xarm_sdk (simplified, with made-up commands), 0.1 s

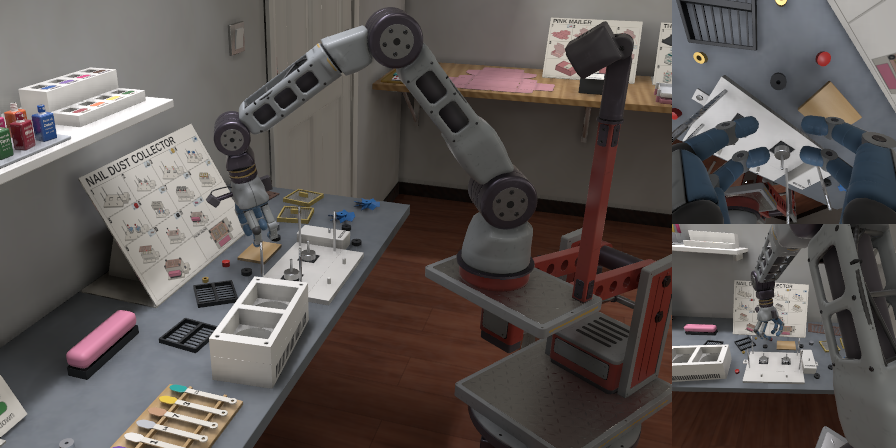R 758 -299 863, -20 4 -98, -22 -98 1, 42, tips 18 -33 133, 18 25 131, -18 24 131, -18 -24 131. Base. Camera 1489 954 1530, -55 -73 -40, -80 60 0
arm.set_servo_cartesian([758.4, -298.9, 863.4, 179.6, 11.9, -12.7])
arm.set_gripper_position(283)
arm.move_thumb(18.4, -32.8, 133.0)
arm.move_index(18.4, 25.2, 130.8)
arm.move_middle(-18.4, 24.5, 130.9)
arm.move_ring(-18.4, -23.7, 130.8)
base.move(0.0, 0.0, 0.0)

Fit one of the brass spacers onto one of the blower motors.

arm.set_servo_cartesian([773.0, -303.6, 857.3, 179.8, 12.4, -23.7])
arm.set_gripper_position(208)
arm.move_thumb(18.4, -25.4, 130.8)
arm.move_index(18.4, 21.0, 131.1)
arm.move_middle(-18.4, 20.2, 130.9)
arm.move_ring(-18.4, -19.5, 130.7)
